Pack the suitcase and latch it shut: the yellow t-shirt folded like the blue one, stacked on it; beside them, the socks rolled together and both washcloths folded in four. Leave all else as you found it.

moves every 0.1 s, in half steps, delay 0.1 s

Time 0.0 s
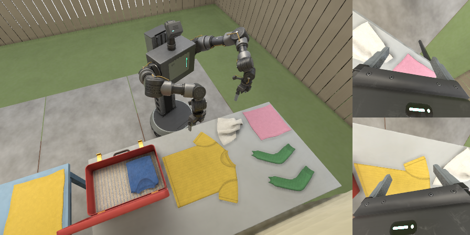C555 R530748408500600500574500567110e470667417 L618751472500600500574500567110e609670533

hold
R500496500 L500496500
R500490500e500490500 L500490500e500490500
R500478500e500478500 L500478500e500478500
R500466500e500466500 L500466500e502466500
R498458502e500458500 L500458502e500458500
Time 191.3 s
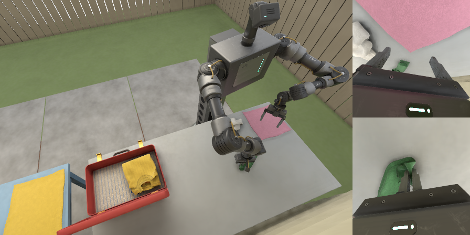C555 R602782352501600500400501493007e556673339 L659763417481593468585500448104e733685448

R507474503499486518500
R509476504497482518500
R511476504497480516500
R511476504497478514500
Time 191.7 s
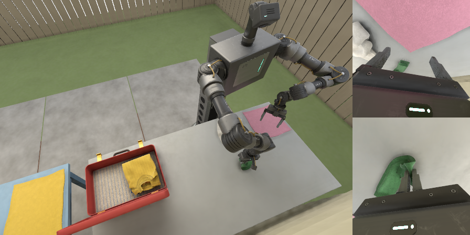C555 R604777353489599498402489482007e567669340 L659763417481593468585500448104e733685448

R514478503497476514500
R513482505497474514500
R515488505495474513500
R513494505493476515500
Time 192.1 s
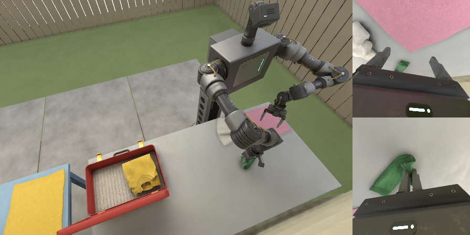C555 R606773353482598494407481468007e574666342 L659763417481593468585500448104e733685448

R513498507493476515500
R513498507493476513500
R513498508493476513500
R513498508492476513500
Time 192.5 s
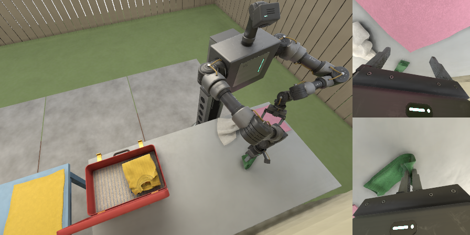C555 R610772355474595485417470453007e587665348 L659763417481593468585500448104e733685448

R513498508492476513500
R513500508492476513500
R510502510492476513500e551504534
R510506510490476512500e546502535
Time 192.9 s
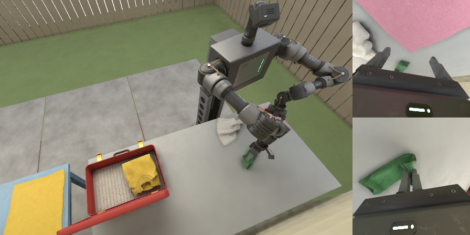C555 R612772356470592476427461443007e594666353 L659763417481593468585500448104e733685448

R510508510490476510500
R510512510490476510500
R508512510490478510500
R508512510492482509500
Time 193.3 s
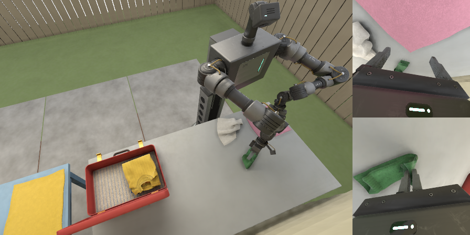C555 R614775358468587463442451435007e605669361 L659763417481593468585500448104e733685448

R507510507495486507500
R503508505495490503500
R502504502498494502500
hold
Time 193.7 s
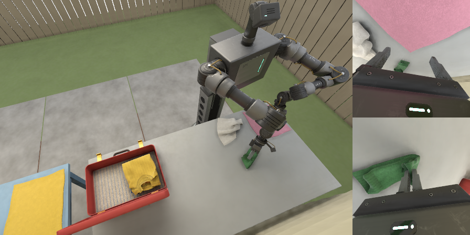C555 R615776359468585458448447433007e608671365 L659763417480593468585500448104e733685448

hold
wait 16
R503502505
R504504509
R508508514498498502500
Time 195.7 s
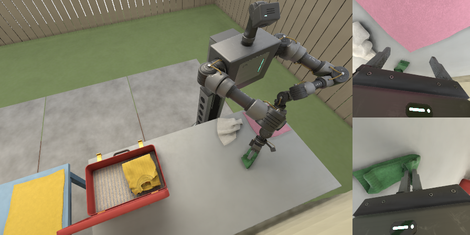C555 R615777360468585458448447433007e608671365 L659763417481593468585500448104e733685448

R512508514498500502505
R512506514498500502500
R510502514498500502515
R510502514502498498500
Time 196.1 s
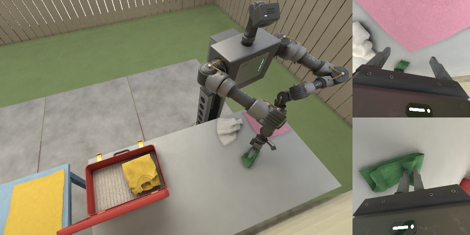C555 R618778363467584457449446433022e611674369 L659763417480593468585500448104e733685448

R511500516505500495504
R515494519510500492500
R518490524514500490505
R517486519516500489500
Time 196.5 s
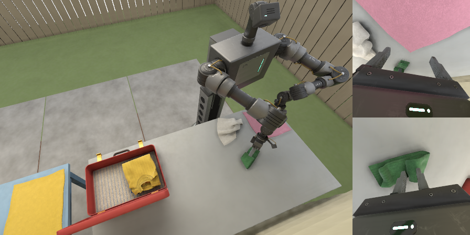C555 R620777367471588462447452430031e610672367 L659763417480593468585500448104e733685448

R514484515517500487504
R508478510517500487500
R507472507519500485505
R505470507519500485500
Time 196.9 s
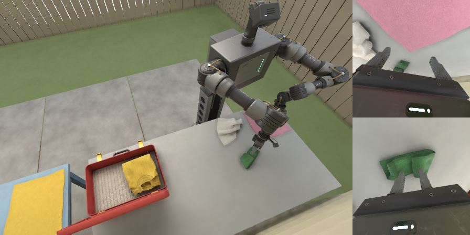C555 R623773370480594473443466425040e604666360 L659763417480593468585500448104e733685448

R503472505519500487504
R501476504516500489500
R500478500512502490504
R495480495512502492500
